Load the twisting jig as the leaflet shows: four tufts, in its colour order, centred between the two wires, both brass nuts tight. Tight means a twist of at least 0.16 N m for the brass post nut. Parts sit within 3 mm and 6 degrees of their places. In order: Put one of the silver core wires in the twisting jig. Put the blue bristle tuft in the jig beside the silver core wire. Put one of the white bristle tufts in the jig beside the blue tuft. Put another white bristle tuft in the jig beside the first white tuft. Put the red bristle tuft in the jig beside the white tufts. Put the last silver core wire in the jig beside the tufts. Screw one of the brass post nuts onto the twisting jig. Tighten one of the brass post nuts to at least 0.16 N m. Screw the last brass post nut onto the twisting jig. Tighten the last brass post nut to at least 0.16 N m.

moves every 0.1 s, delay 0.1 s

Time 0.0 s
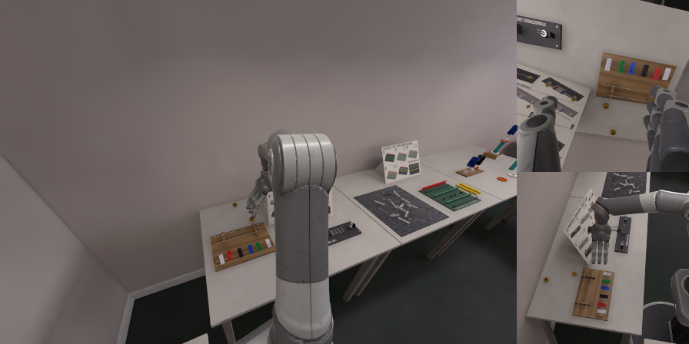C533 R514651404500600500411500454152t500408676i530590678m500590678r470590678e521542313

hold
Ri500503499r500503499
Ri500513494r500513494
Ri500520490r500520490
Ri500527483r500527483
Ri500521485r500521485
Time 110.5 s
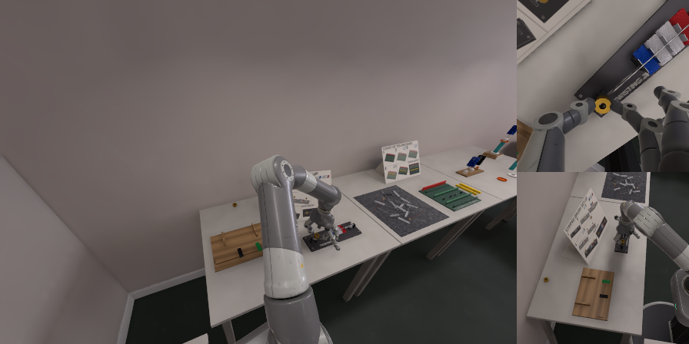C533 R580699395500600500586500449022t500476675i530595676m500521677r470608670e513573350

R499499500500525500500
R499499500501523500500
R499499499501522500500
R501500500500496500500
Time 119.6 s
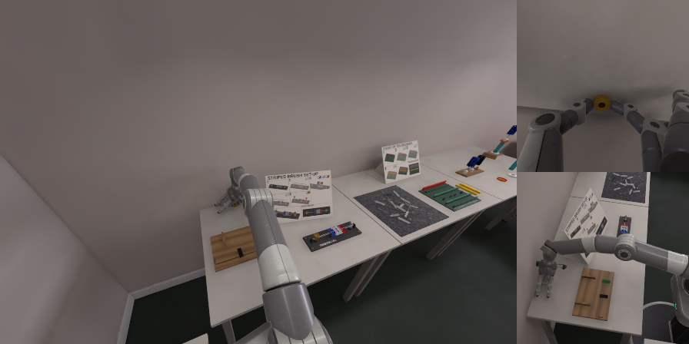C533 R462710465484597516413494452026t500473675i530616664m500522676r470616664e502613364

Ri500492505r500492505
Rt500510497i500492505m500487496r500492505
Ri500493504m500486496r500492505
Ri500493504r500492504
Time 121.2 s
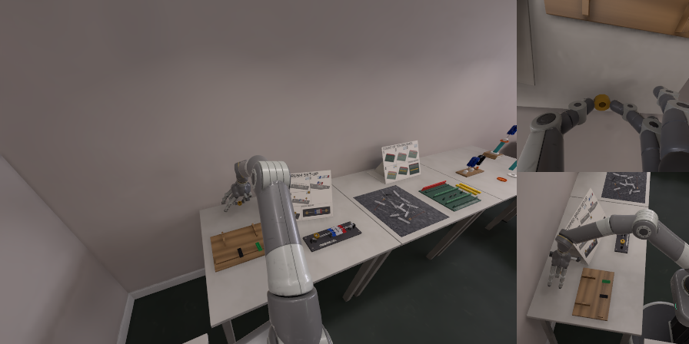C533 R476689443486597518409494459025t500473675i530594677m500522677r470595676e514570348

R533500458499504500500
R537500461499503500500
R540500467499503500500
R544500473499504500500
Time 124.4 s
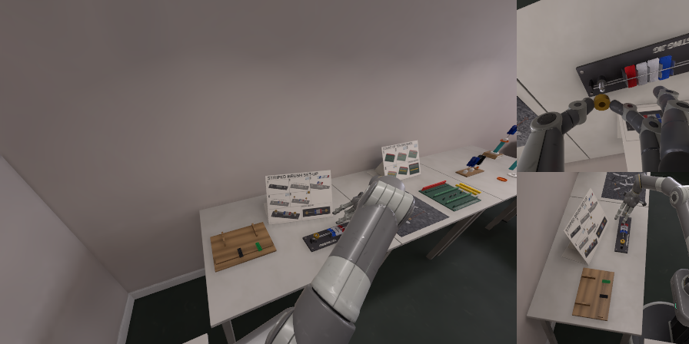C533 R637691418494597522400495498025t500473675i530594677m500522677r470595676e585583332

hold
hold
R499500496
R498501493
hold
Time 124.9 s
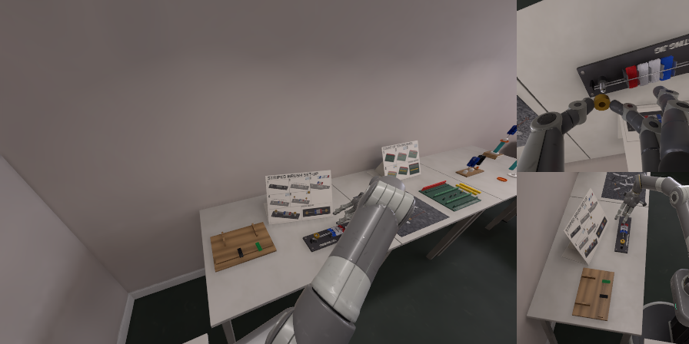C533 R637691417495597522400495498025t500473675i530594677m500522677r470595676e585583331

R499500498
hold
hold
R499504499500500501500
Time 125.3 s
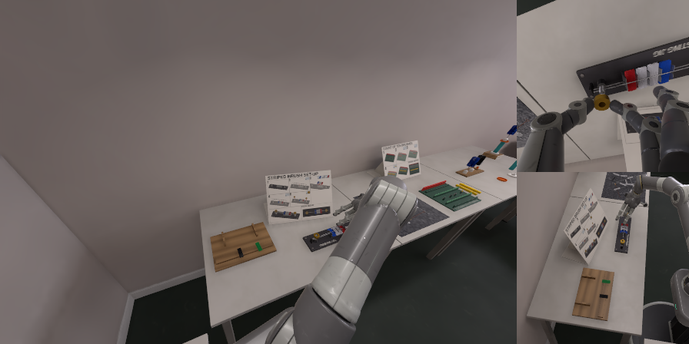C533 R637691416495597522400495498025t500473675i530594677m500522677r470595676e585581331

R498508499500501502500
R499509499
R500508500500500500500
R500508500
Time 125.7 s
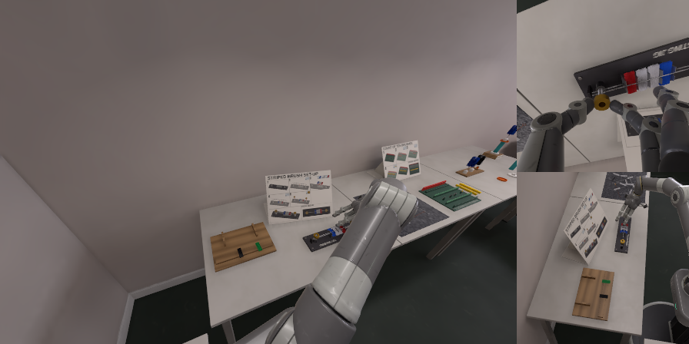C533 R636694416493597522400493499025t500473675i530594677m500522677r470595676e586584331

R500507500
hold
R499502499
hold
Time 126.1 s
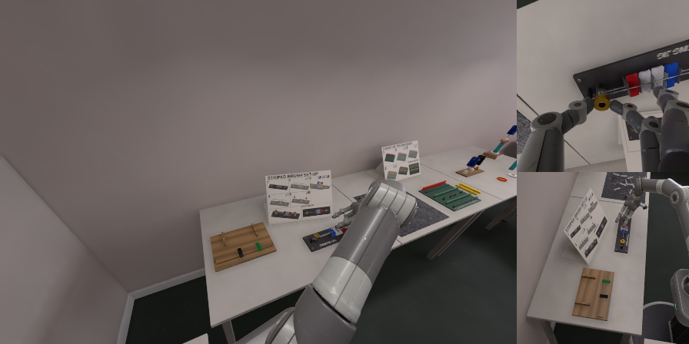C533 R637696416493597522400494499025t500473675i530594677m500522677r470595676e587584331

hold
R500500500
hold
hold
hold
R500500500
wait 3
Rm500486495
Rt500505499m500493498
Rt500499500m500500501
Rt500498500m500502500
Rt500497500m500503500
Rt500497500
Rm500502500
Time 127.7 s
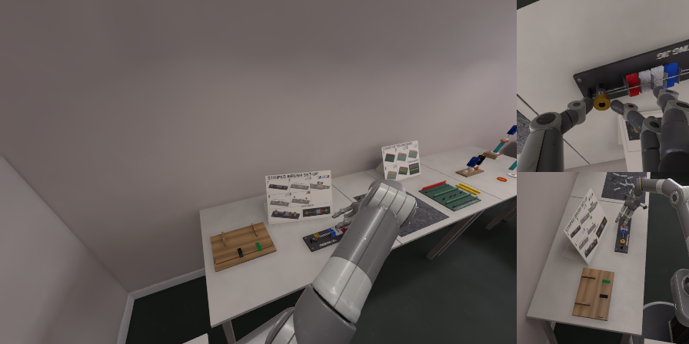C533 R637696416493597522400493499032t500469676i530594677m500525677r470595676e587584331

Ri500511494m500503500r500511494
Ri500519490m500503500r500517491
R500501500497500499500i500520488m500503501r500517490
R499502501492500497500i500515489r500515490
R499502502489500497500i500510492r500513490
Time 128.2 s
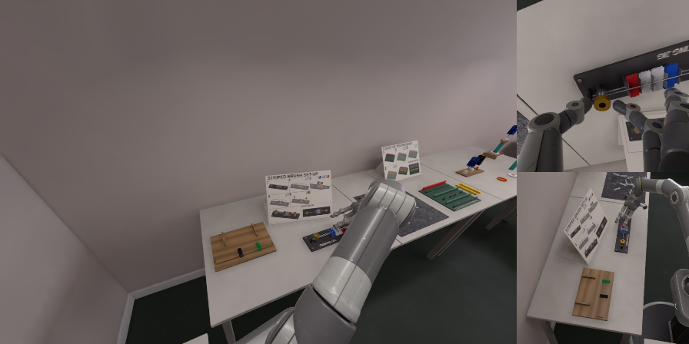C533 R637697416494598519400495499037t500469676i530613666m500529678r470611667e585586334

R499501502490501497500i500509493m500501500r500510492
R500501501491501497500i500506495r500506495
R500500501492500497500r500503497
R499501501494500498500r500502499
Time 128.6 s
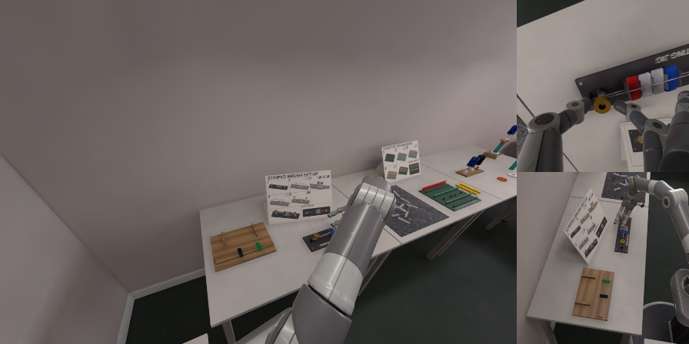C533 R637697416499600504400499500038t500469676i530623658m500530678r470623658e581592341

Ri500504496
Ri500503497
hold
Rt500501500i500504496m500499500
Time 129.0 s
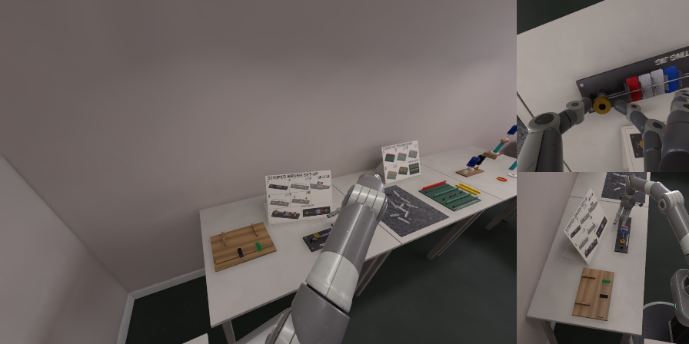C533 R636697416500600500400500500038t500469676i530621660m500530678r470625657e580593342

Rt500505500m500495500
hold
R500499500500501500500t500505500m500495500
Rt500501500m500499500
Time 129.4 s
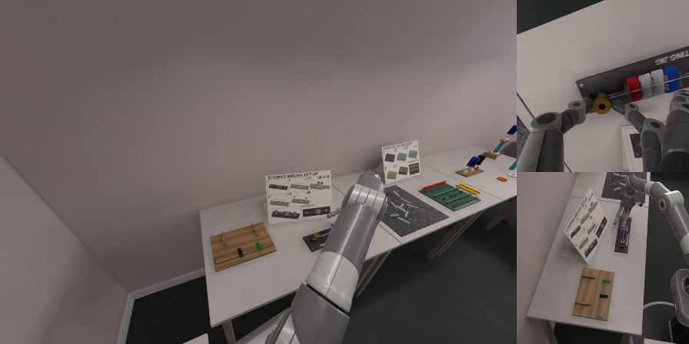C533 R637697416500600500400500501030t500472676i530620661m500525678r470624658e580593342

R499500500500501500500t500503499i500504497m500496499
Rt500507497i500501499m500489496r500496503
R499500500500502500500t500511496i500496503m500483494r500492507
R500499500500503500500t500511496i500492506r500490508
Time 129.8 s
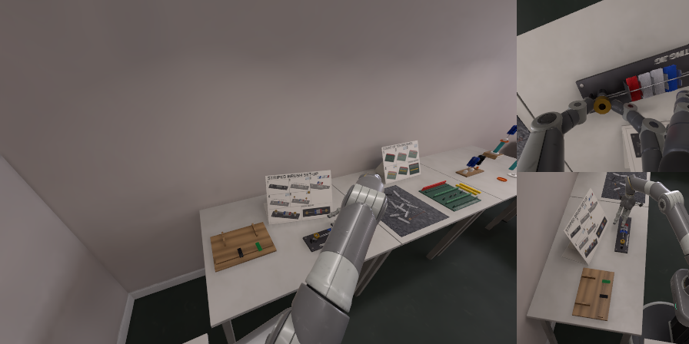C533 R636698416500600500400500503026t500473675i530620661m500522677r470618663e580593342

R500499500500516500500t500512497i500492506r500493505
R500499500500536500500i500492506m500485495r500494504
R500499500500548500500i500492505r500494504
R499499500500551500500i500492505r500493505
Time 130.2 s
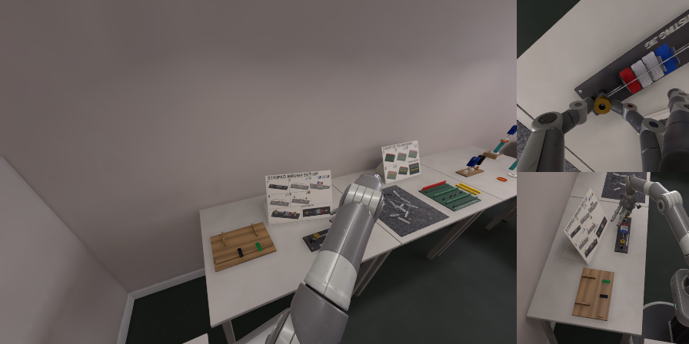C533 R637697416500600500408500539025t500474676i530611668m500522677r470611668e579593343

R499499500500551500500i500492505r500493504
R499500500500552500500t500511496i500492505r500497502
R500500500501552500500
R500499500501552500500r500499500
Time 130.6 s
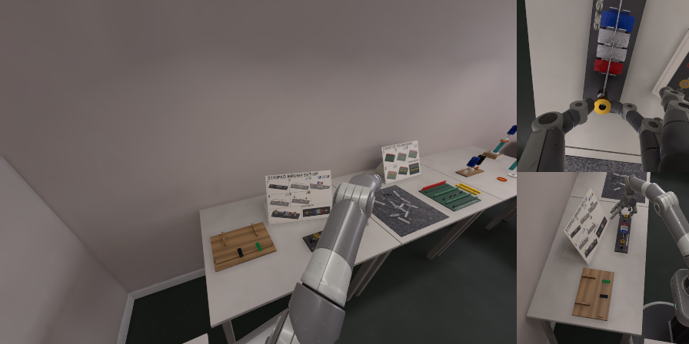C533 R637698416500600500474500596024t500475676i530601674m500522677r470605672e574594347

R500499500500553500500r500499500
R500500500500554500500
R500500500500554500500r500497502
R500499500500553500500
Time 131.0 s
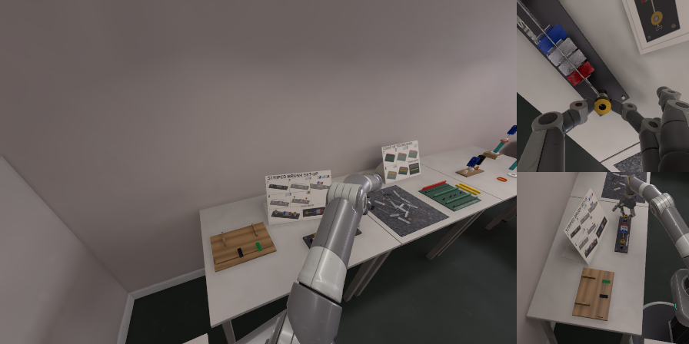C533 R637698416501600500553500585024t500475675i530599675m500522677r470603673e570596350

R500499499501553500500
R500499499501553500500r500499500
R500499499500554500500
R500500500500554500500
